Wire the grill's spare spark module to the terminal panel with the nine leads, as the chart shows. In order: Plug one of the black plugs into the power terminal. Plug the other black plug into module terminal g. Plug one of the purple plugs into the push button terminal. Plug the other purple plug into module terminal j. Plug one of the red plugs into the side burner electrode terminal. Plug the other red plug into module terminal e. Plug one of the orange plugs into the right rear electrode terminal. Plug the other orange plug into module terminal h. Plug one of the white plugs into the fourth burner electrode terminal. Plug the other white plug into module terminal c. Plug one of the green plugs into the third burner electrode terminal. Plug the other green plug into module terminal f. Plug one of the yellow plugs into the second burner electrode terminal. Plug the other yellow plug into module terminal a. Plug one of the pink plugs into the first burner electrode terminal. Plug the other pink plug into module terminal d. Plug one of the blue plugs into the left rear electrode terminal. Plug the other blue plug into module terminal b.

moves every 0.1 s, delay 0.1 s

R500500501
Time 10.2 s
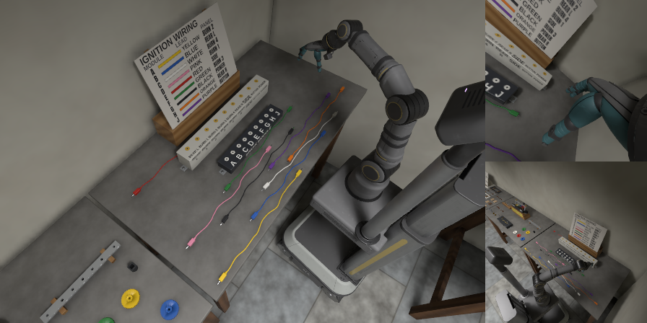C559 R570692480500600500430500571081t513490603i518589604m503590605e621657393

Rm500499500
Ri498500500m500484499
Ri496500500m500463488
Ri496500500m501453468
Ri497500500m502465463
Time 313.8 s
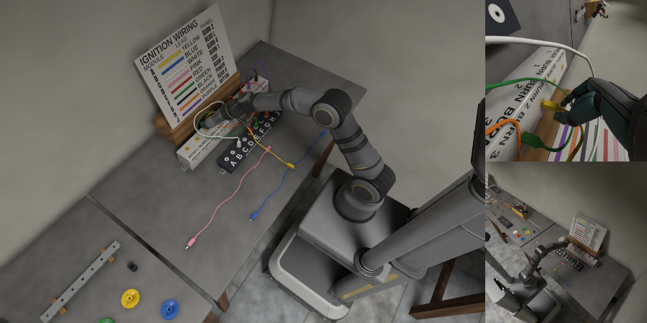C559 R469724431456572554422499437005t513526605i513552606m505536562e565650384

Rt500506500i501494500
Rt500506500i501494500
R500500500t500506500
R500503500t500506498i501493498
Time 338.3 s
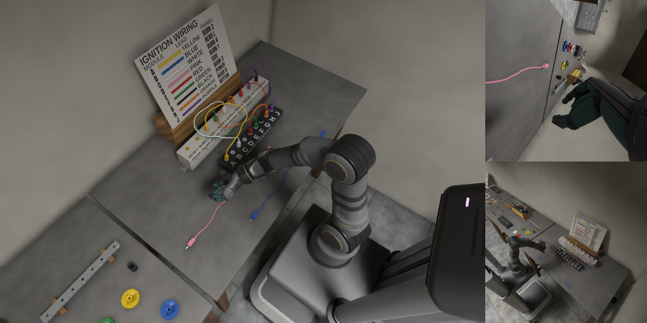C559 R480720356422556529464498407016t513519605i513559605m505537563e560632332

R503500506498504499500
R507500511496508499500
R509500515495512498500
R512500519493515497500
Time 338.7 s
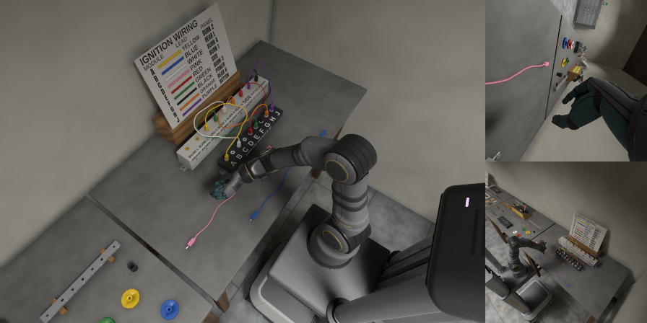C559 R482720359425557532458495409016t513519605i513559605m505537563e561632332

R513500522492518497500
R515500524491519497500
R515500525491519497500
R515500525491519497500
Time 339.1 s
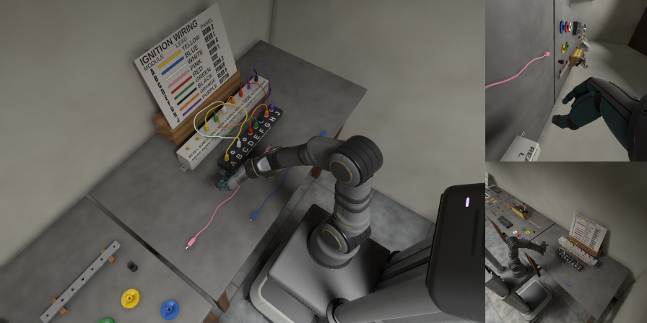C559 R486721366434563541441490420016t513519605i513559605m505537563e563631331

R514500525491519497500
R514500525491520497500
R514500525491520496500
R515500525491519496500
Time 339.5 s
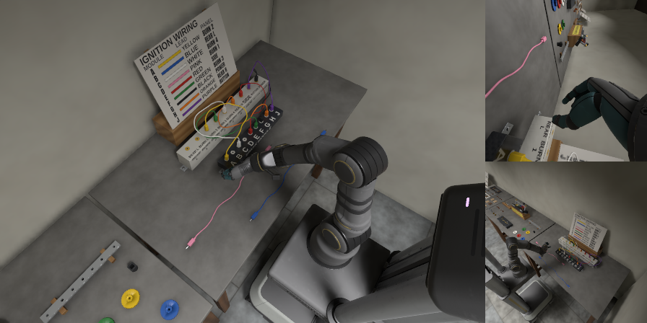C559 R492721375447570547423484438016t513519605i513559605m505537563e565631329

R514499526492519497500
R514500526492519497500
R514500526492520497500
R515502525491520496500
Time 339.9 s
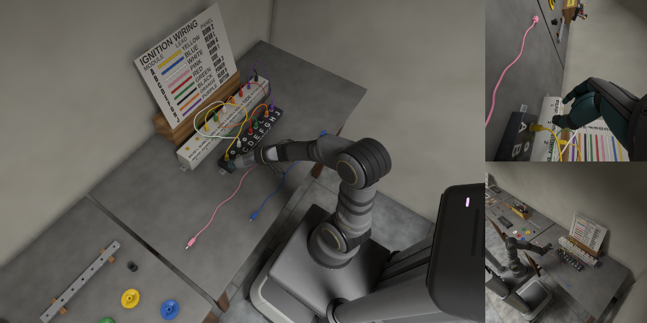C559 R499721385464579550409482463016t513519605i513559605m505537563e566630328

R516503524492520497500
R517505522493520496500
R518507521495520496500
R519509521496520496500
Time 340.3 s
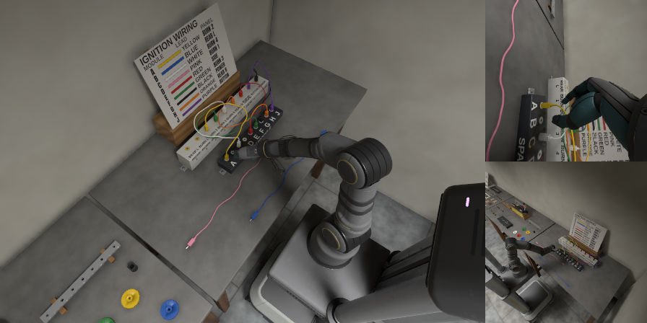C559 R505723394481585549402484489016t513519605i513559605m505537563e567630328

R520511520496521496500
R520511520496521496500
R520511520496521496500
R520511520497521496500
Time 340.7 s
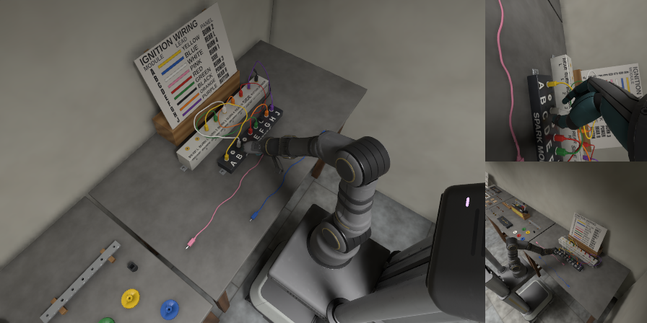C559 R513727401497588547402489516016t513519605i513559605m505537563e566630330

R520511520497521496500
R520511520496521496500
R520511519496520496500
R519513519497519497500
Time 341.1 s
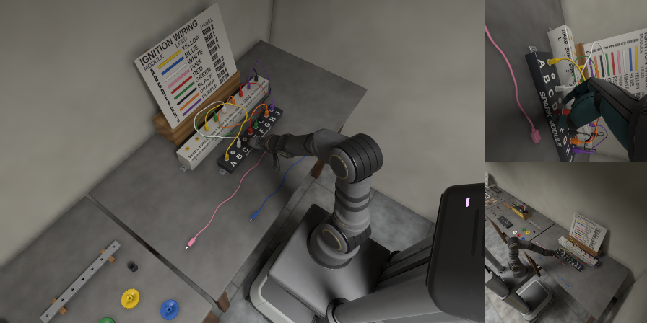C559 R521731408514590542409495541016t513519605i513559605m505537563e564632332

R518516518497516497500
R514518516498512498500
R511519513499509498500
R507516509
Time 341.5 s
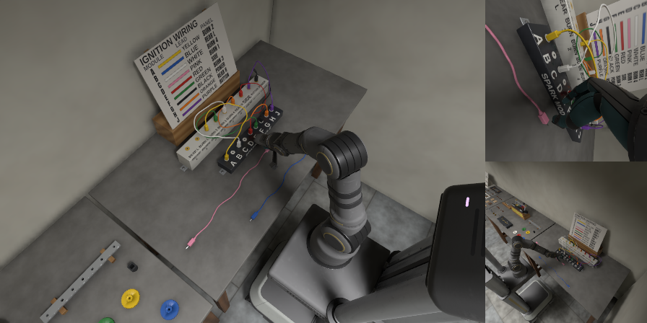C559 R527737414524591535418499558016t513519605i513559605m505537563e558634336

R504513505
R502508502
hold
hold
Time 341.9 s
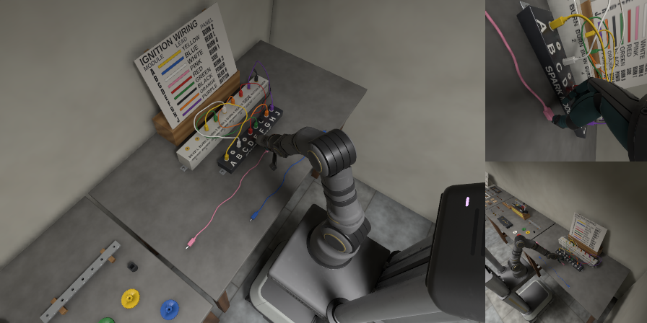C559 R529742416526590534420500560016t513519605i513559605m505537563e553637339

hold
R501505503
R503510505500501500500
R505517507
R505520508500501500500
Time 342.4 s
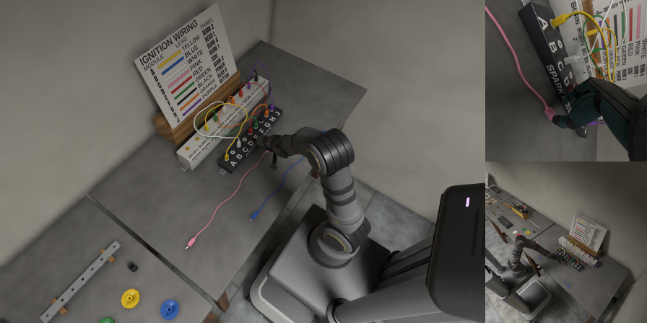C559 R529743416526590534420500560016t513519605i513559605m505537563e552638341

R505519507
R504514506
hold
hold
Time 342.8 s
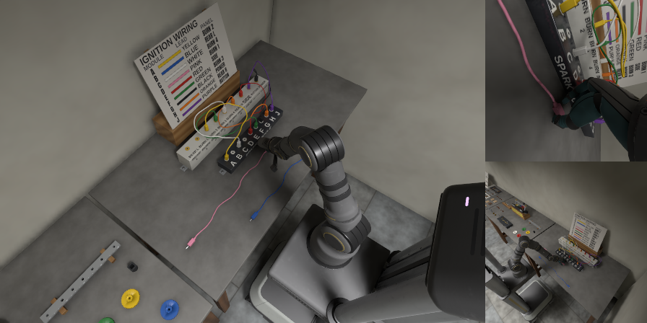C559 R531750419526590534421500561016t513519605i513559605m505537563e550642346

R500500500
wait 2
Rt500506500i500496500
hold
Rt500506500i500496500
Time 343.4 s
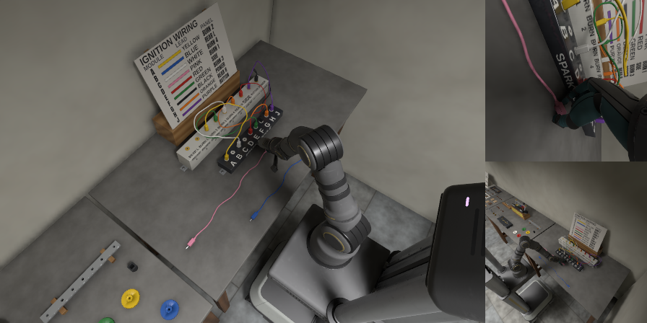C559 R531751419526590534421500561013t513522605i513558605m505537563e549642346

Rt500505500i500495500
Rt500505500
Rt500505500i500495500
Rt500505500i500495500
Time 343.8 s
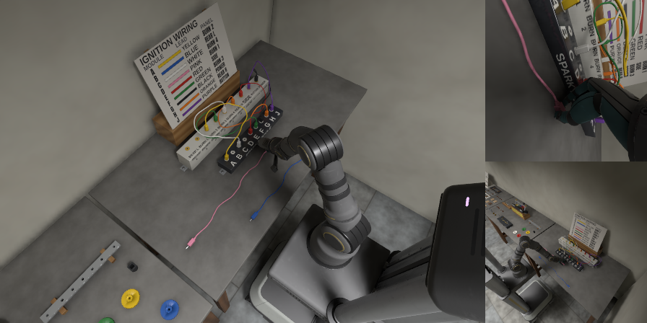C559 R531751419526590534421500561004t513528605i513553605m505537563e549642346

Rt500501500i500499500
Rt501510497i502491497m500500499
Rt502518492i503482492m500500497
Rt503524489i504477489
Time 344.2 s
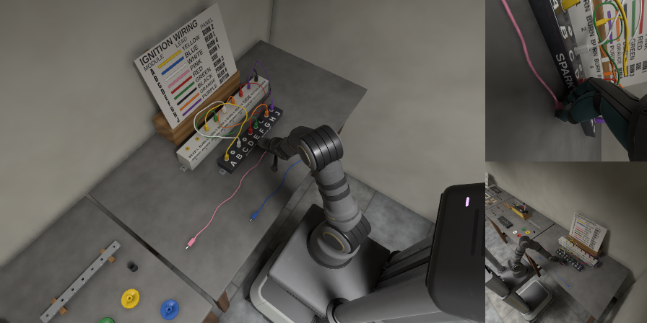C559 R531750419526590534421500561002t513529605i513551606m505537562e549642346

Rm500500497
R500498500i504478490m500500497
R500494500t502523490
R500487499500501500500m500500497
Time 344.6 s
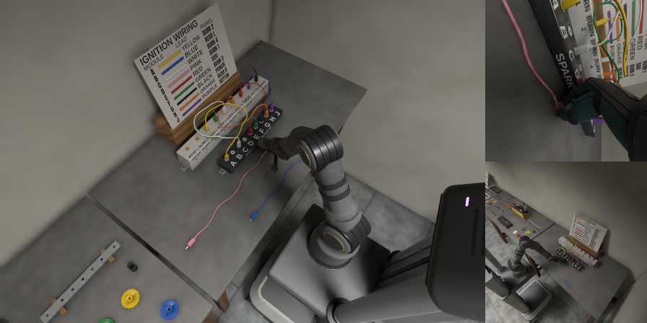C559 R531750419526590534421500561000t513531604i514550605m505537558e549642346

R500479498500502502500
R501472497500504505500
R504467497500507508500t504523489m500500498
R507465497500509511500
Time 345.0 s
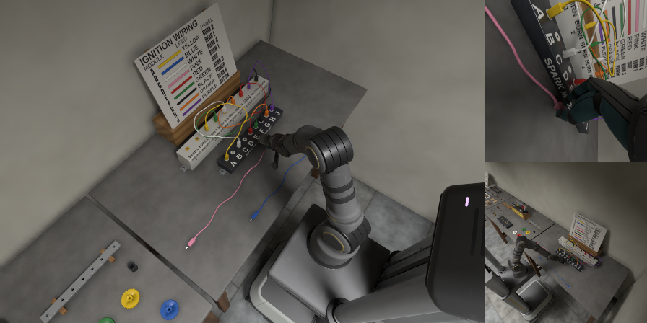C559 R531742418524591533423497564000t512531604i514550605m505537556e553638342

R509465497500511514500
R511466496500513517500t504523490i503477489m500500498
R512467496500514518500
R512467496500514518500
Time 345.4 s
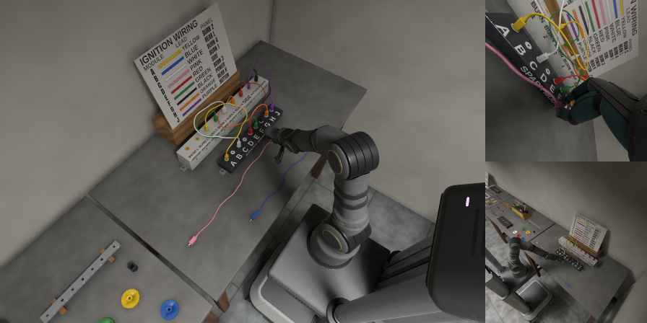C559 R534730416511594531435484574000t512531604i514550605m505537554e563632335

R512467496500514517500
R512467496500513517500
R511467497500513517500
R507470499500513518500
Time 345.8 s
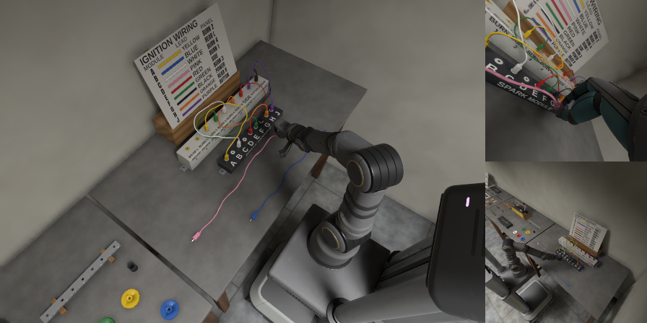C559 R538718415496595530453471584000t512531604i514550605m505537553e571629325

R500474503499513518500
R491478508499512519500
R481483514499512519500t505523489m500501500
R473487518499511519500
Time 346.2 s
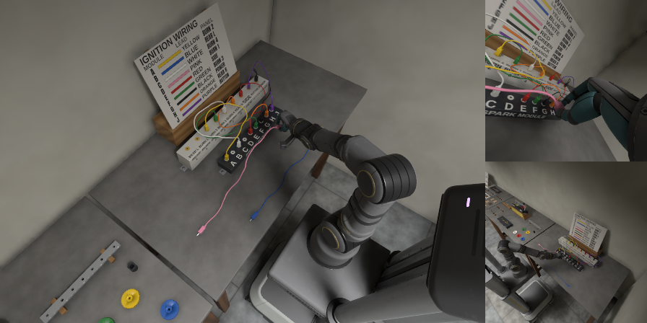C559 R537708416478592531475464590000t512531604i514550605m505537553e575628318

R468490521499511519500
R466492522499510520500
R465492523499510520500
R464493521499510520500
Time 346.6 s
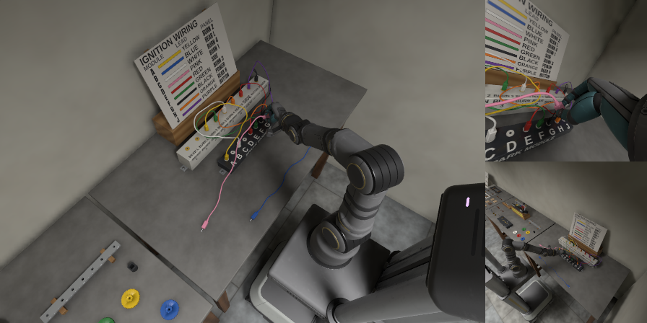C559 R525704423461586534497462592000t513531604i514550605m505538553e571629324

R463493519499511519500
R463494513500512519500
R462495506500513518500
R461497497500514518500
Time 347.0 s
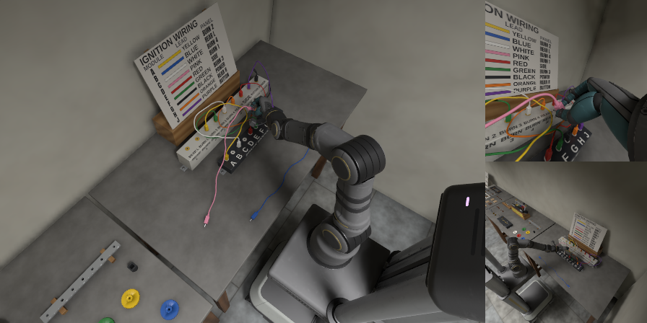C559 R511701430446575539519465592000t513531604i514550605m505538553e564631331

R460499489499515517500t505523490
R459501484498515516500
R458501482498516516500
R458502481499516516500
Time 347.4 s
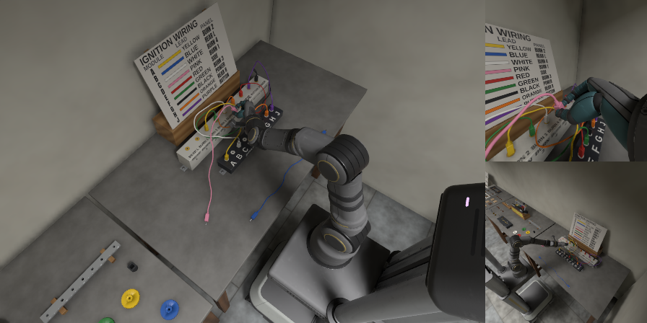C559 R496701426440563549542473587001t513531604i514550605m505538553e557633332

R458502480499516515500
R459502480498516515500
R458502480498516516500
R460504482498516515500
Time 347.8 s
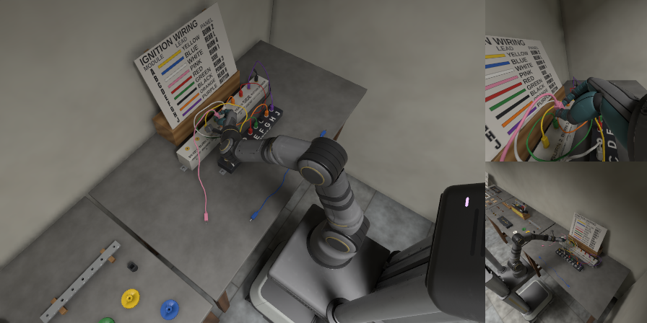C559 R481701419440553560563485576001t513531604i514550605m505538553e548637333

R462508485499514514500
R467514491499511511500
R473523497500508508500
R480531504500505505500
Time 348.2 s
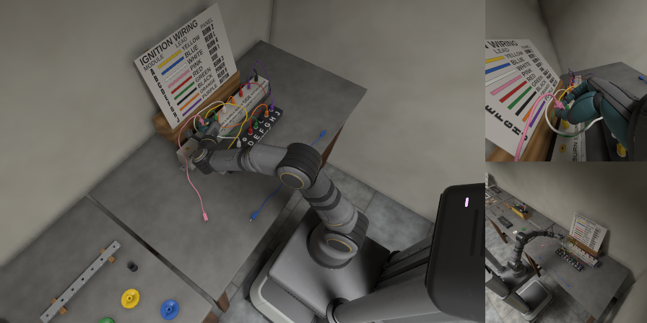C559 R468704414443544569576497565001t513531604i514550605m505538553e536644335

R486537508
R490538510
R494534509
R496527507t502524489
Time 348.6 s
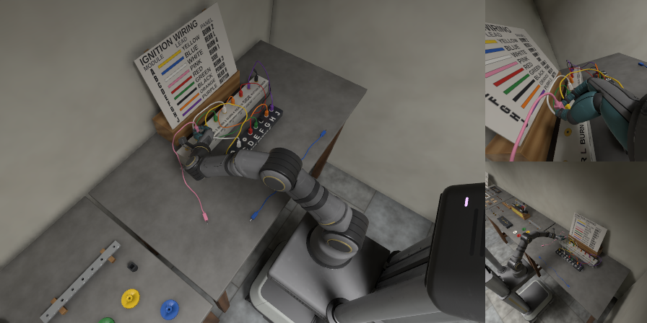C559 R462718417444542571578499562001t513531604i514550605m505538553e528655339

R498518504
R500511502
R500504501
hold
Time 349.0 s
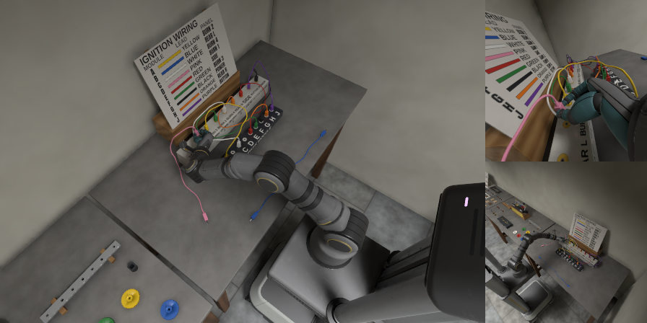C559 R461724418444542571578499562000t511531604i514550605m505538553e524660340

hold
hold
hold
hold
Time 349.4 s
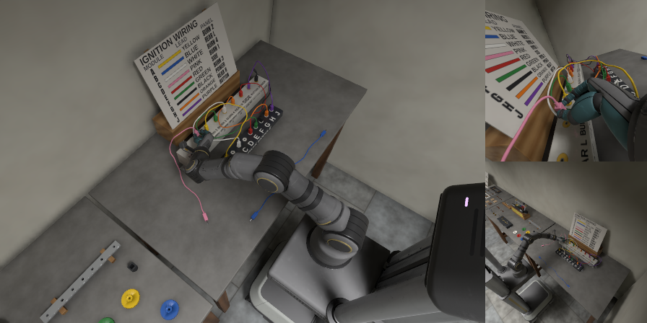C559 R461724418444542571578499562000t510531604i514550605m505538553e524660340

R501499500
hold
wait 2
R501500501
hold
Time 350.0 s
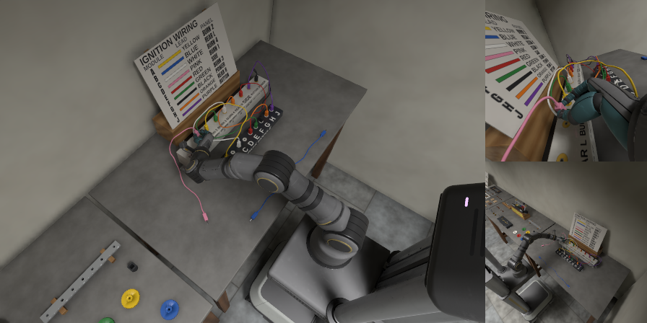C559 R461724418444542571578499562000t510531604i514550605m505538553e524660340

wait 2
R500499501498500503500
R500499501496500505500
R500500502494500509500
R500500502493500511500
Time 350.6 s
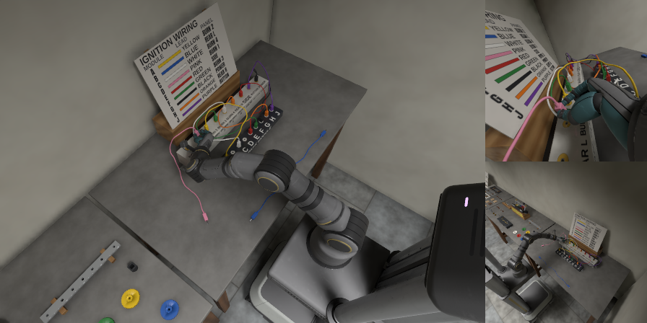C559 R461724418442542570578503562000t510531604i514550605m505538553e525660341

R500500502493500511500
R500500501494500508500
R500500501496500505500
hold
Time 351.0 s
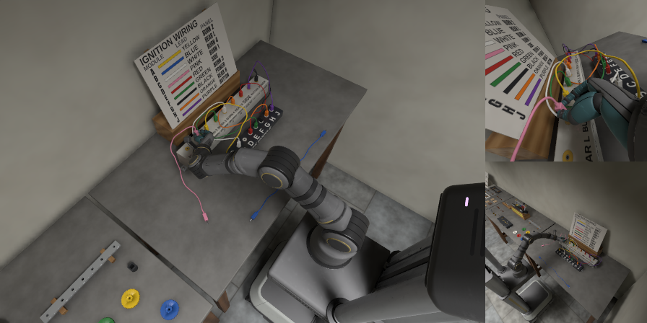C559 R461724418438540567577516562000t510532604i514550605m505538553e527657342

hold
R500500500
hold
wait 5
R500501500502500500500
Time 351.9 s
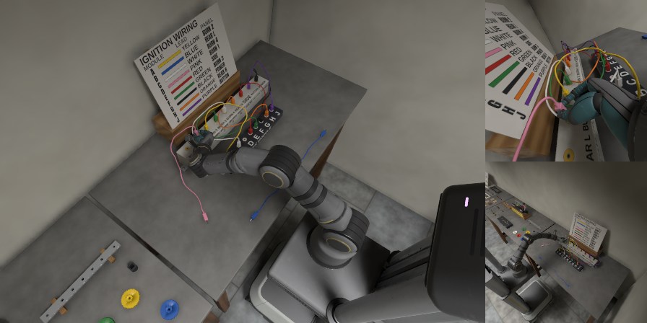C559 R461724418437540566577520561000t510532604i514550605m505538553e528657342

R500502500503500500500
R500504500503500500500
R500504501
R501505501
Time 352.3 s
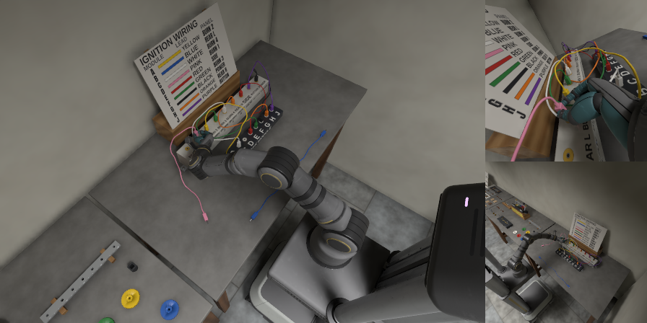C559 R461725418437538567576518562000t510532604i514550605m505538553e527658342

R501505501
R501505501
R500505500
R500506500
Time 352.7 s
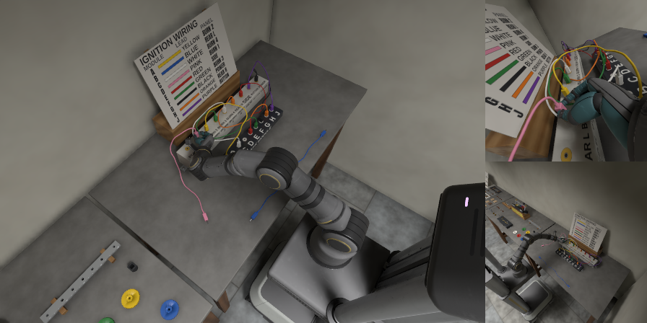C559 R461727419437538567577518562000t510532604i514550605m505538553e526659342

R500508500
R500510501
R500511501
R499511500
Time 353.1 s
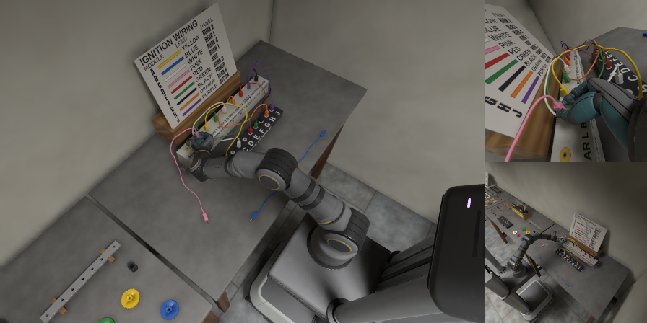C559 R461728418436537568577518562000t512531604i515550605m505538553e525660342

R499506501
hold
hold
hold
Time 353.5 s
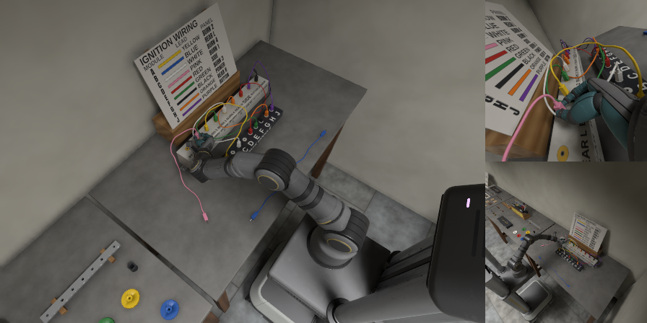C559 R461730418437537568577518562000t512531604i515550605m505538553e525661342

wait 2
R500501501t503523490
R500499500t502515494i501484494m500499502
R500498500t501502498i500496498m500500505
R500498500t501493500i499504500m500499508
R500494501t501493500i499505500m500500504
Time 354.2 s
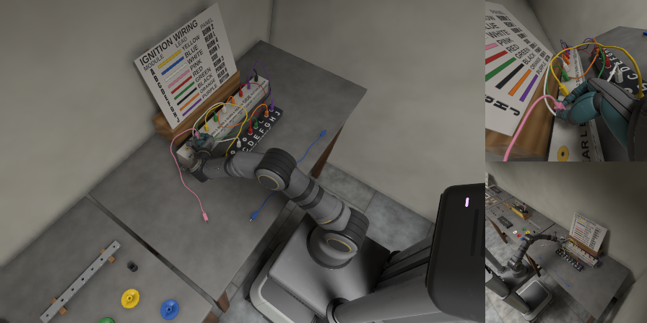C559 R461729418437538568577518562001t511530604i513550605m505537555e525660342

R500489501t502493501i499505501m500500502
R500487502t500497500i499503500m500500502
R500489502t500499500i500501500m500500502
R500492502
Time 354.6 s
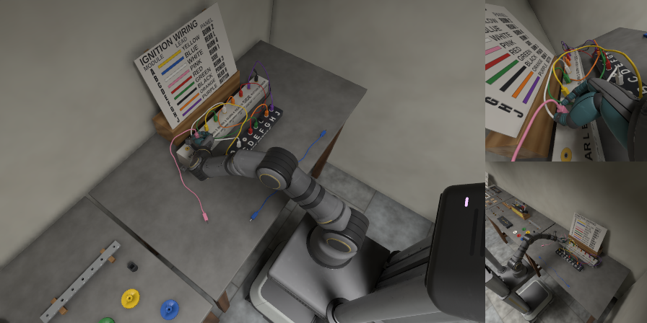C559 R461726419437538567576518562011t513523604i513556606m505537560e526659342

Ri500499500m500500501
hold
hold
Rt500502500i500497500m500500501
Rt500504500i500495500
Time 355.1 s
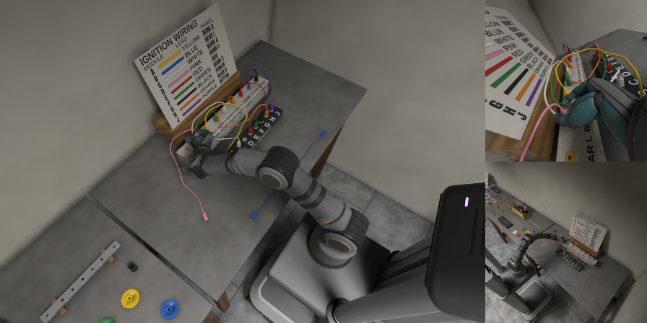C559 R461724419437538567576518562010t513523604i513555605m505537562e527658342

Ri500495500
Rt500504500i501495500
Rt500503500i501495500
Rt500503500i501495500
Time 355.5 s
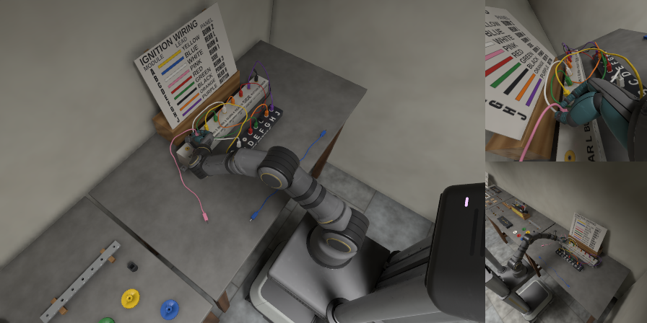C559 R461724419437538567576518562003t513527604i513549606m505537562e527658342

Rt500503501i500495500
Rt500504500i501494499
Rt500505500i500499499
Rt500507499
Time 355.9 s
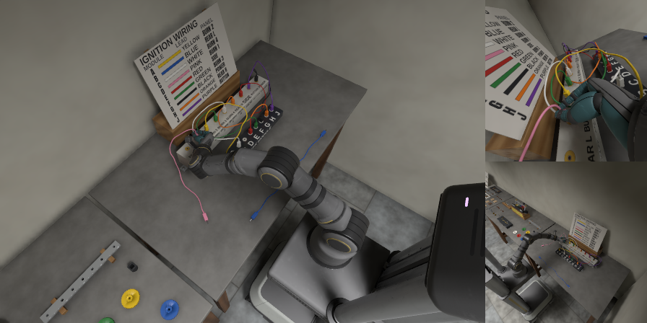C559 R461724419437538567577518562000t513529605i514545606m505537563e527658342

Rt501507498i501493498m500500499
Rt501511496i502487496m500500497
Rt501515494i503481493
Rt501516494m500500497
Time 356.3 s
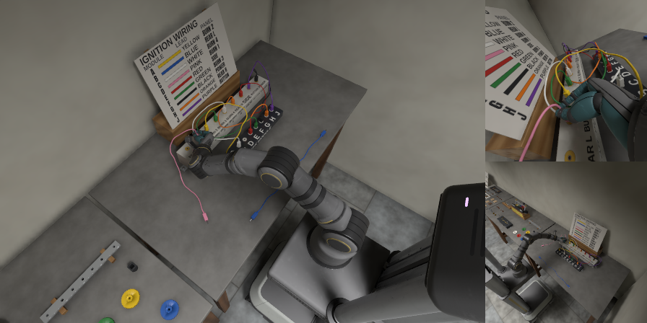C559 R461724419437538567576518562000t513531605i514544606m505537561e527658342

Ri503483493m500500497
R501503500t501517493
R501506500i503482492m500500497
R501509500t502518493
R500512500m500500498
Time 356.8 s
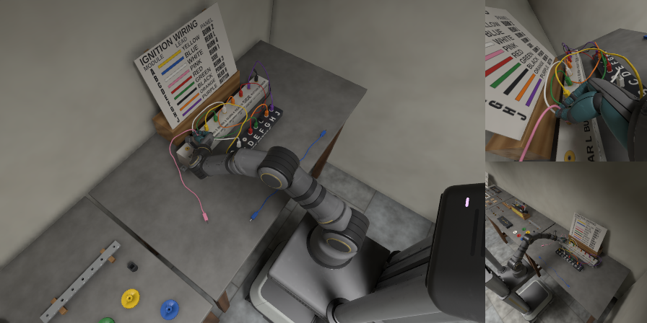C559 R461725419436537568576518562000t513530605i514543605m505537557e527658342

R500514500m500500498
R500515500m500500498
R499515499
R499514498
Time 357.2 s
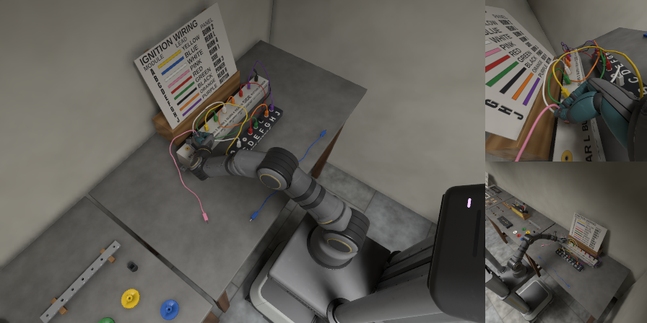C559 R461727419437537568577518562000t515529605i514542605m505537554e526660342

R499516498m500501499
R499517498
hold
R498515498
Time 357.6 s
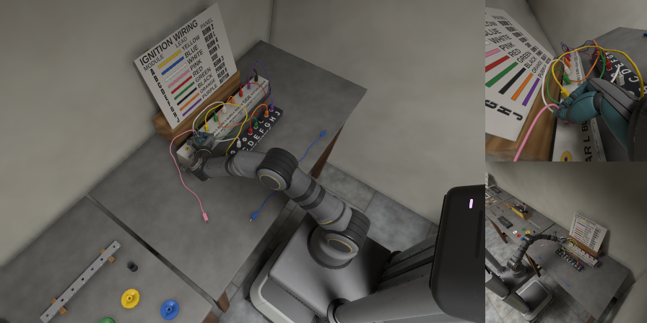C559 R462727419436536568577518562000t517528605i515541605m505538553e525660342

R498509498
R498502498
R497498498
R498495498
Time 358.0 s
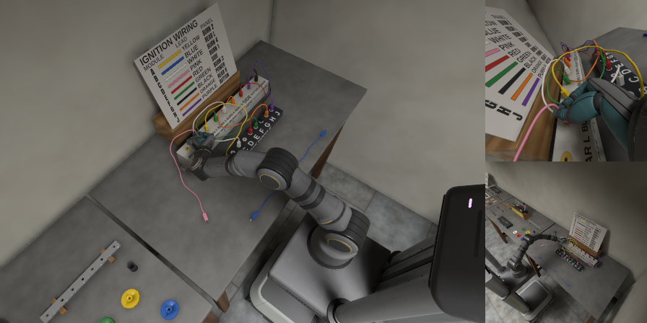C559 R462727419437537568577518562000t516528605i515541605m505538553e526660342

hold
R499497499
hold
hold
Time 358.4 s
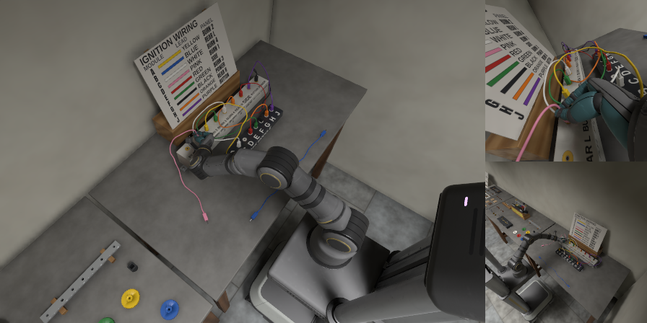C559 R461726419437538567577518562000t514530605i514542605m505538553e526659342

hold
Rt501516494i503486494
Rt500506497i501498498m500499504
Rt499494499i499511500m500499507
Rt499489500i499515500m500501506
Rt500487500i499516499m500501504
Rt500492500i499509500m500500502
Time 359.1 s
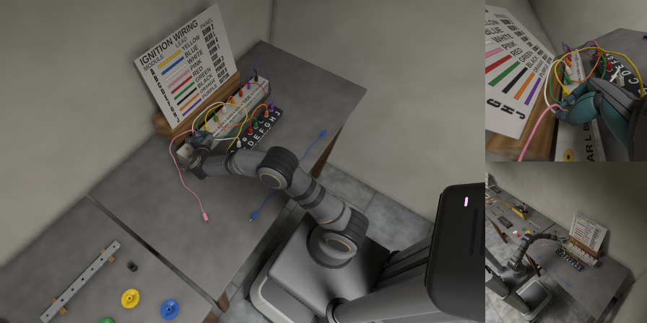C559 R461726419437538567576518562005t513527604i513551605m505537559e526658342

Rt500497500i500503500
hold
R501499500i500499500m500500501
R502497498
